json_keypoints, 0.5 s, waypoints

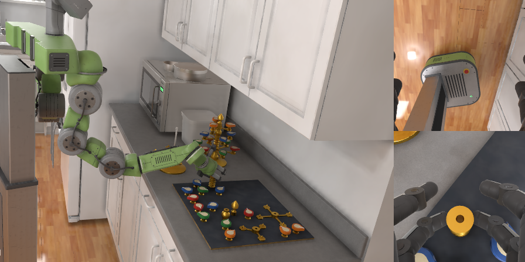R 639 -300 72, 74 27 -62, 34 -94 0, 42, tips 18 -29 146, 18 29 146, -18 20 145, -18 -19 145. L 164 532 35, 0 0 -100, 98 -21 0, 126, tips 18 74 147, 18 -74 147, -18 -74 147, -18 74 147. Base. Camera -496 -1610 893, 57 74 -35, 81 -57 13
{"right": {"points": [549.8, -332.2, 145.7, 628.1, -271.0, 71.5, 649.3, -329.4, 71.8], "thumb": [18.4, -29.2, 146.2], "index": [18.4, 28.9, 146.4], "middle": [-18.4, 20.0, 145.1], "ring": [-18.4, -18.6, 144.7]}, "left": {"points": [163.8, 532.2, 155.3, 235.2, 517.2, 35.3, 92.3, 547.4, 35.3], "thumb": [18.4, 74.0, 146.6], "index": [18.4, -74.1, 146.5], "middle": [-18.4, -74.1, 146.5], "ring": [-18.4, 74.1, 146.5]}, "base": [0.0, 0.0, 0.000]}

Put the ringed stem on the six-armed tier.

{"right": {"points": [549.7, -332.1, 167.8, 627.8, -270.7, 93.5, 649.2, -329.5, 93.8], "thumb": [18.4, -29.3, 146.2], "index": [18.4, 29.4, 146.4], "middle": [-18.4, 3.2, 138.2], "ring": [-18.4, -2.5, 138.2]}, "left": {"points": [163.4, 532.5, 155.2, 235.0, 517.3, 35.3, 92.1, 547.5, 35.1]}}
